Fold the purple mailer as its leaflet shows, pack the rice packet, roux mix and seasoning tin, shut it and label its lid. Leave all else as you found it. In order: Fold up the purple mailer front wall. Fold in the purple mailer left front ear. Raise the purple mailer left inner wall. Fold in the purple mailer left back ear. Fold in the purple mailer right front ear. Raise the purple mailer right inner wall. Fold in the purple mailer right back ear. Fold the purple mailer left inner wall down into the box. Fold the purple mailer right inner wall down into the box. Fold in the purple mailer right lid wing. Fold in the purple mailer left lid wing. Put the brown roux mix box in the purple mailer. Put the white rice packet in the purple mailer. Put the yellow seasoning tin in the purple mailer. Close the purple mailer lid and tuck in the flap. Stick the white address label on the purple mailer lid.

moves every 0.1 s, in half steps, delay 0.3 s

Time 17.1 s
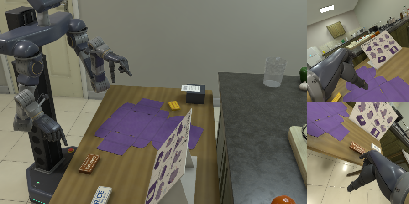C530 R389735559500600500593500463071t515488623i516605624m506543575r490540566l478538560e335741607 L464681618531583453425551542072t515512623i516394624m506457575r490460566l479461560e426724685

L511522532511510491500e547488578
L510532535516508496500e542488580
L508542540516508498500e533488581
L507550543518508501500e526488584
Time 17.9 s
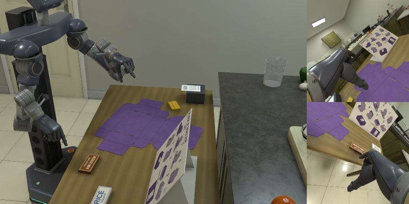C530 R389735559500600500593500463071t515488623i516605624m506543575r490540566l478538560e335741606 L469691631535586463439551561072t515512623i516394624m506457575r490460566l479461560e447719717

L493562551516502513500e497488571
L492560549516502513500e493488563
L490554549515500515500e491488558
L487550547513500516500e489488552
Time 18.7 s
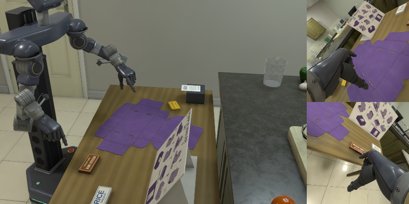C530 R389735559500600500593500463071t515488623i516605624m506543575r490540566l478538560e335741606 L467718653517597485435523573072t515512623i516394624m506457575r490460566l479461560e446714748

L491520521506500508500e493496520
L495512513e495496513
L496504506501500502500
L497500503
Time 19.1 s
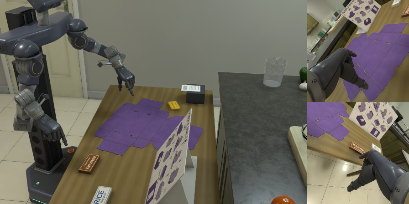C530 R389735559500600500593500463071t515488623i516605624m506543575r490540566l478538560e335741607 L464725660509599491433513573072t515512623i516394624m506457575r490460566l479461560e443712755

hold
hold
hold
hold
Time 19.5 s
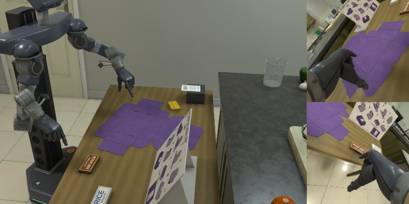C530 R389735559500600500593500463071t515488623i516605624m506543575r490540566l478538560e335741607 L463727662507599492433510574072t515512623i516394624m506457575r490460566l479461560e442712757

hold
L496498502
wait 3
R503500501
R509500501500498500500
R520500502500494500500
R536500505502490499500
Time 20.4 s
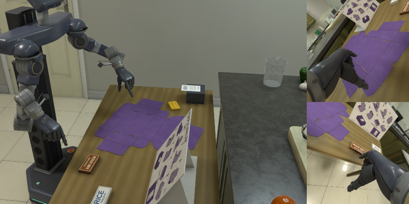C530 R389735559500600500593500463071t515488623i516605624m506543575r490540566l478538560e335741607 L463727662507599492433510574072t515512623i516394624m506457575r490460566l479461560e442712757

R551500507502488499500
R562500514502484499500
R573500520502482499500e525490460
R584498526502480499500e532488457
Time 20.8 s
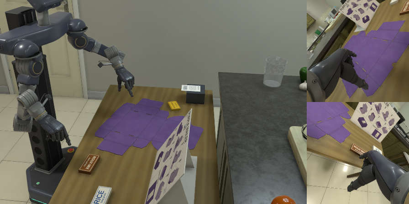C530 R394735560500600501594501467071t515488623i516605624m506543575r490540566l478538560e335740604 L463727662507599492433511574072t515512623i516394624m506457575r490460566l479461560e442712757

R592498536502478499500e537484454
R596498545502478499500e543482457
R598496555502478499500e551482460
R598494566502478499500
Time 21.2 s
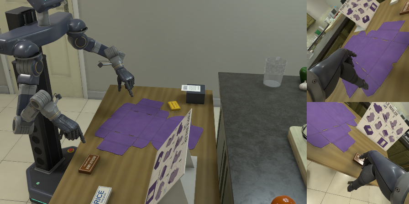C530 R410735564499600502598501480071t515488623i516605624m506543575r490540566l478538560e340738595 L463727662507599492433510574072t515512623i516394624m506457575r490460566l479461560e442712757

R595494573502478499500
R590494578501478497500
R581492581503480497500
R570492581503482497500
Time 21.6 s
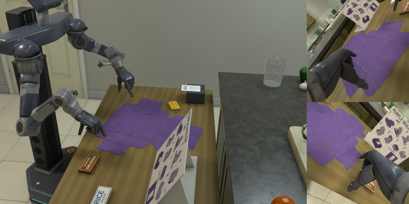C530 R432735575498600504600503497071t515488623i516605624m506543575r490540566l478538560e351733585 L463727662507599492433510574072t515512623i516394624m506457575r490460566l479461560e442712757

R559492575501484497500
R547492567501488497500
R536494557501490497500
R526494543501492497500
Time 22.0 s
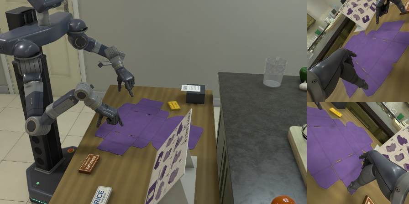C530 R451734593498600505599502513071t515488623i516605624m506543575r490540566l478538560e365729581 L463727662507599492433510574072t515512623i516394624m506457575r490460566l479461560e442712757

R515496526
hold
hold
hold
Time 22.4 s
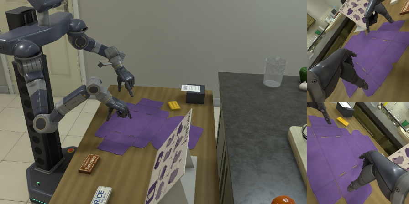C530 R460732605498600505598501521071t515488623i516605624m506543575r490540566l478538560e374726581 L463727662507599492433510574072t515512623i516394624m506457575r490460566l479461560e442712757

R498498501
R501500502500498500500 L498500501t500495501i500505501
R509502505500494500500 L493506499t500488501i500511501
R516506507500488500500 L488512496i500512501
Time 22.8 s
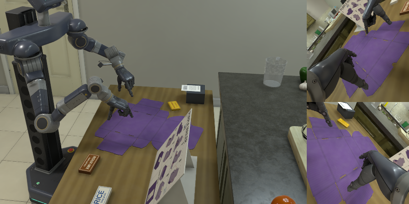C530 R460732607499600505598500521071t515488623i516605624m506543575r490540566l478538560e375726582 L463727662507599492433511574072t515512623i516394624m506457575r490460566l479461560e442712757

R523510510500484500500 L485516495499502498500t500489499i499514494
R531514513500482500500 L482518494497504497500t500489493i500513487
R537514515503478501500 L477522492497504497500t500487486i500512485
R537516515503476501500 L473526492497504499500t500490485i500504492
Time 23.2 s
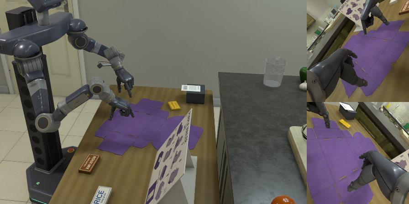C530 R462733607498600505597501526071t515488623i516605624m506543575r490540566l478538560e376725581 L462728662507599492433510574056t515502624i516405625m506457575r490460566l479461560e441713757

R538516515500478500500 L473530492497504497500t500495495i500501500
R537516515500478500500 L473532492498504496500t500493499i501508497m500500498r500500498l500499498
R537518515503478501500 L472530490498504496500t500500499i500501499m500500499r501500500l500500499e483514505
R534522514503478501500 L473530492497504499500t500495497i500504499m500500499r500500499l500500499
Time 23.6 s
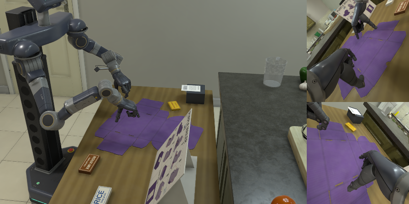C530 R470736610496600506591501541071t515488623i516605624m506543575r490540566l478538560e383721581 L457733660508599490436513575034t516487612i515420611m506457575r490460566l479461560e437717757

R529526512500482500500 L478532494497504499500t501491496i501506499m500500497r500499498l500500498
R521530509500488500500 L482532494t501488497i502511498r500500497l501500497
R510534504500494500500 L485530495499502498500t500505499i500495498m500500499r500500499l501500500
R503538501 L490528497i499491500m500500503r500500502l500500502
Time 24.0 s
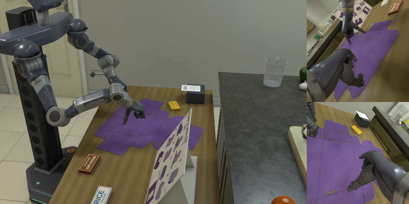C530 R479741614494600506583502556071t515488623i516605624m506543575r490540566l478538560e390717583 L452740658510599488438516577029t516484610i516423610m506457573r490460565l479461559e432721758

R498538501e493508503 L495526498r500500502l500500502
R498534501 L497526499498500501500r500500502l500500502
R497528499 L498526501
R498524501 L498524501
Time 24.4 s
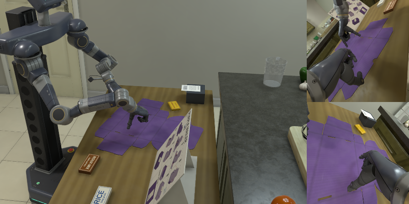C530 R482749615493600505579502561071t515488623i516605624m506543575r490540566l478538560e393717585 L449747657511599487440517578026t516482608i516424609m506457572r490460564l479461558e427724760

R498522501 L500520500
R496524502 L500516500
R496524500499498503500
L502502499
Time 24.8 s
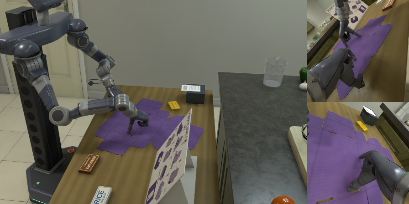C530 R482755615494600506580502561072t515488623i516606624m506543575r490540566l478538560e391718586 L449753657511598486440517578032t516486608i516421609m506457574r490460566l479461560e424725761

Ri500499500
hold
Rt499502501
Rt499503501
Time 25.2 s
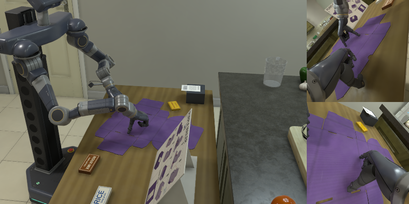C530 R482755615495600506579500561073t516486623i515606624m506543575r490540566l478538560e391719586 L449755657511598486440517578032t516486608i516421609m506457574r490460566l479461560e423725761

L502500499
hold
Rt499504501i500498501
hold
hold
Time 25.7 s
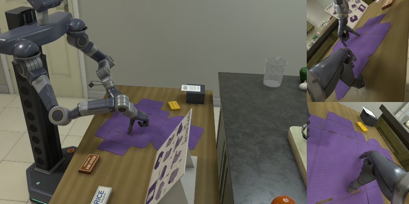C530 R482755615495600506579500561073t516486623i515606623m506543575r490540566l478538560e391719586 L449755657511598486440517578032t516486608i516421609m506457574r490460566l479461560e424725761

hold
Rt498505501
Rt498505502i499497501
Ri500496501
R496524500t498506502
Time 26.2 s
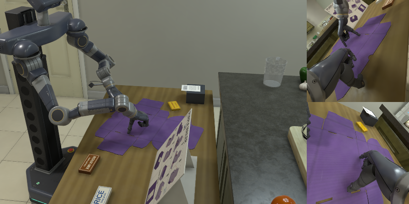C530 R482755615495600506579500561073t516486622i515606623m506543575r490540566l478538560e391719586 L449755657511598486440517578032t516486608i516421609m506457574r490460566l479461560e424725761

Ri500496501
Ri500495501
Rt498507502i500493502
Ri500492502
Ri500490503
Rt498508502i500489503 L502506499
Ri500487503 L504516500
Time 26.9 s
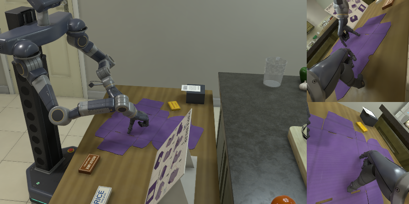C530 R483755615495600506579500561073t515486623i515606623m506543575r490540566l478538560e391719586 L449755657511598486440517578032t516486608i516421609m506457574r490460566l479461560e424725761

Ri500486503 L509516501
Ri500486504 L512506497500502500500
Rt498510503 L515500494
L514500492t500500501
L508494494
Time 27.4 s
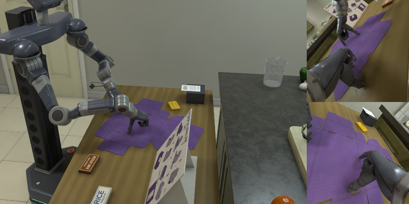C530 R483755615495600507579500561073t515486622i515605623m506543575r490540566l478538560e391719586 L450757657511598486440517578032t516486608i516421609m506457574r490460566l479461560e423725762

Rt499511503 L506484498
L496488502
Ri502487503 L487500505t498498499
Rt499511503 L487512505
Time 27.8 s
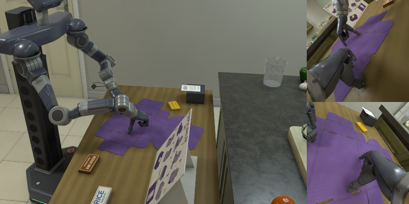C530 R483755615495600507579500561072t514486622i514604624m506543575r490540566l478538560e391719586 L452757656510599486440517578033t517487609i516421609m506457574r490460566l479461560e425724761

L498514501
L508510494
L514504492
Rt500512503 L513496495
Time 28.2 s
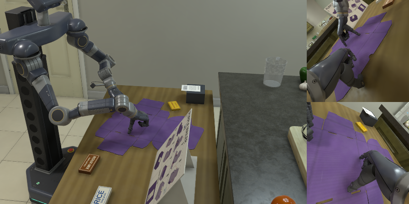C530 R483755615495600507579500561072t515487623i515604624m506543575r490540566l478538560e391719586 L451757656511598486440517578032t515486609i516421609m506457574r490460566l479461560e424724762

L509482496
L511468495
Ri502487503 L515456494
L522452491
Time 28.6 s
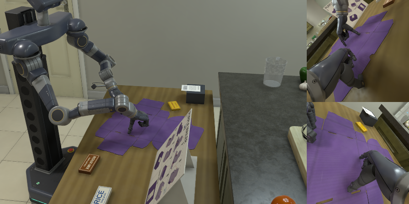C530 R483755615495600506579500561072t515487623i515605624m506543575r490540566l478538560e391719586 L453757656510599486440517578033t516486609i516421609m506457574r490460566l479461560e425724760

Rt500512503 L529452486t499497498
L535456481
Ri503487503 L545464477t498495497
Rt501510503i504487504 L557474475
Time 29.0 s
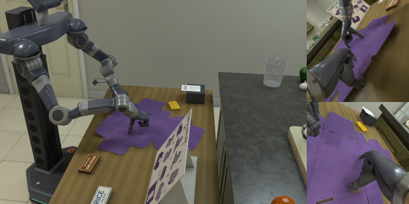C530 R483755615495600506579500561071t514487623i514604624m506543575r490540566l478538560e392718586 L455749655510599486440517578034t517488610i516421609m506457574r490460566l479461560e430723758

L570488471e543472474
Rt503508502 L573508468t498496499e537478474
Rt504507502 L573526468e524488475
Ri504488503 L559534476t497498500
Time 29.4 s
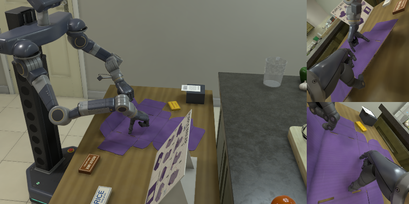C530 R483755614496600506580500560069t512489623i514604624m506543575r490540566l478538560e391718586 L464741651510599486440517578033t517487608i516421609m506457574r490460566l479461560e438718753

Rt504507502 L540538486
L521530493
Rt503506501 L508516499t498500501
Lt498501501
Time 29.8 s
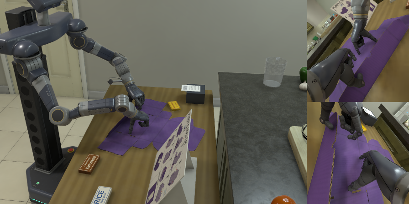C530 R483755614496600506580500561069t513489623i515603624m506543575r490540566l478538560e391718586 L479745644510599487440517578030t516484607i516421609m506457574r490460566l479461560e445715748

Rt504504501
Rt504504501 Lt498502502
Rt504504501
Rt504503501 Lt499503502
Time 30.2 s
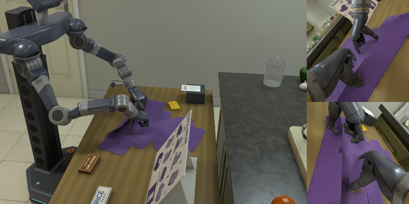C530 R483755614496600506580500561069t514489623i515603624m506543575r490540566l478538560e391718586 L481748644510599486440517578029t515483607i516421609m506457574r490460566l479461560e444715747

L503510501
L499504503t499503503
L493496505
L486486508t499503503
L479478511
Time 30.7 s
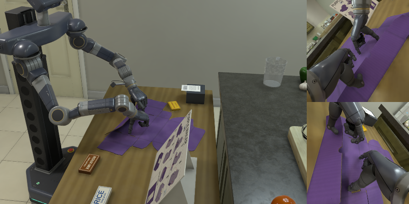C530 R483755615496600506579500561070t515488623i516603625m506543575r490540566l478538560e391718586 L481748643510599486440517578031t515484607i516421609m506457574r490460566l479461560e445715747

L470476512
L465478514i499499502e495498513
L461482516t498506509i499491514e493500516
Ri502489503 L459486515t498514514i500482516e488504513
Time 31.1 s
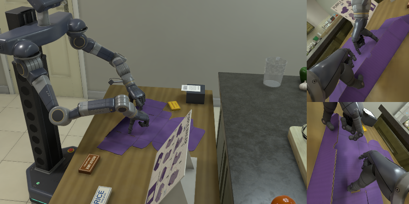C530 R483755615496600506579499561070t516488623i516602625m506543575r490540566l478538560e391719586 L478744645511599486440517578034t515488610i516421609m506457574r490460566l479461560e444715748

L463492515t498523510i500481511e486508512
L469498515500498500500t500517504i501488502e485510511
Ri501489502 L481500517498494501500t502510500i500492499
Rt501504501 L491502519497492503500
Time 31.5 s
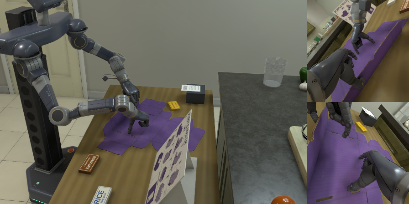C530 R483755615496600506579499561070t516488623i516602625m506543575r490540566l478538560e391719586 L469740649511598486440518578052t513498622i515406624m506457574r490460566l479461560e442716751

Ri501490502 L500504522495488504500i500496499
L506504526493484505500
Ri501489503 L510504530492482506500
L511506532492482506500
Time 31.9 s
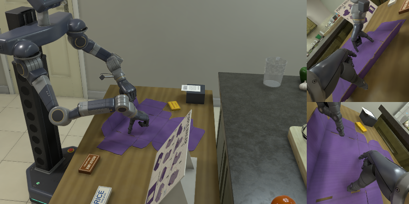C530 R483755615496600507579499561070t516487622i516602625m506543575r490540566l478538560e391719586 L466741653510598485436518575071t515512623i515395624m506457574r490460566l479461560e438719754

Ri500489502 L513506531493484503500
Rt500504500 L517506532493484503500
L518504534493482503500
L521504535491482504500e466508518
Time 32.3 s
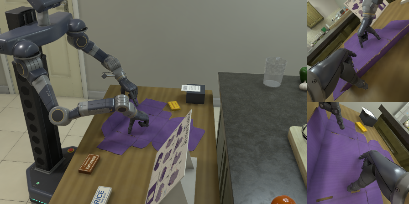C530 R483755615496600506579499561070t516488623i516602625m506543575r490540566l478538560e391719586 L468742659509597480426520564071t515512623i515394624m506457574r490460566l479461560e430723759

R491526499498500505500t502505501 L523506534491482504500e466506518
Rt501505501 L523506536493482503500
Ri501488503 L521506535492484501500
R492526501 L519506531492486501500
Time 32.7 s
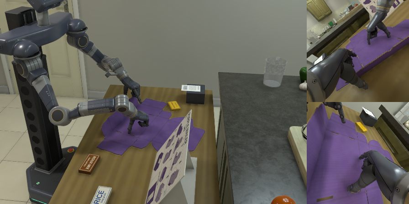C530 R483755615496600506579500561070t515487622i515603624m506543575r490540566l478538560e391719586 L473743666510596474418522553071t515512623i515394624m506457574r490460566l479461560e421726763

L517504525494488502500
L512502519496490502500
L509502511497494499500
hold
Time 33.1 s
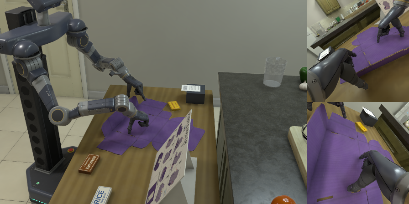C530 R483755615496600506579500561070t515488622i515603624m506543575r490540566l478538560e391719586 L477744674512595470412524541071t515512623i515394624m506457574r490460566l479461560e413727765

hold
L500500500
hold
hold
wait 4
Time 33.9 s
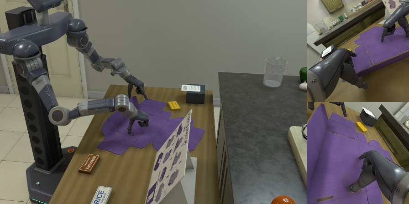C530 R483755615496600506579500561070t515487622i515603624m506543575r490540566l478538560e391719586 L479744676513594469411525537071t515512623i515394624m506457574r490460566l479461560e410728766

Rt500504501
hold
hold
hold
hold
hold
Rt500505501
hold
hold
hold
Rt501505501
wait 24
Rt500505501
hold
hold
hold
hold
Ri502489503
hold
hold
hold
hold
hold
hold
hold
hold
Ri501489503
L509504496
L529510492501504502500
Ri501489502 L548514485501506502500
L564512476503506501500e566476488
Ri501490502 L565506465505504502500e579472476
